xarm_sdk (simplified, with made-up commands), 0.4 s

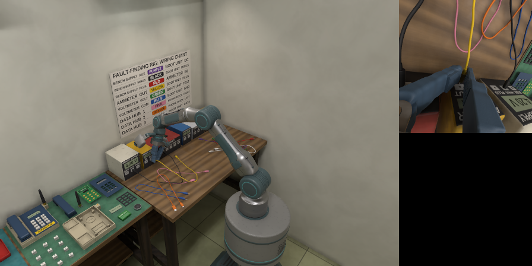R 682 105 54, 0 34 -94, 1 94 34, 9. Base. Camera -455 1008 1087, 56 -66 -51, -77 -64 -1
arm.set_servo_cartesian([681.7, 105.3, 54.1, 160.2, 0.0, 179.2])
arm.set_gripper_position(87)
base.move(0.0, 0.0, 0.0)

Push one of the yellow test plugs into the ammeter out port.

arm.set_servo_cartesian([684.6, 104.3, 52.4, 160.4, 0.4, 179.0])
arm.set_gripper_position(47)
base.move(-0.2, 0.0, 0.0)
